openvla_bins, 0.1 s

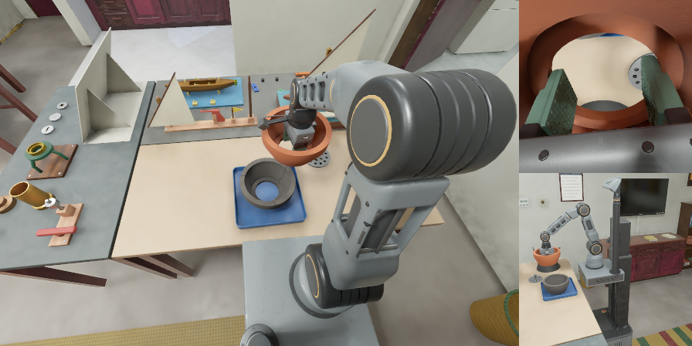R 105 -86 663, -4 55 84, -26 -82 52, 60. Base. Head -5 57. Camera 738, 0 -54 -84

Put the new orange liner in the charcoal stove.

147 125 125 128 128 128 189 128 128 128 128 128
